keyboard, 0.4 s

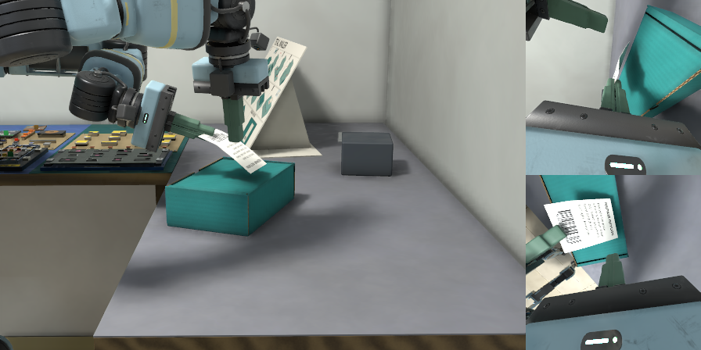R -45 219 1093, 6 99 16, 93 0 -36, 0. L -100 235 1180, 95 32 -1, -31 94 12, 0. Base. Camera 383, 0 26 97, 100 0 0

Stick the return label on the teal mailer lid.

R> d11 f28 w33 L> a6 f29 w2
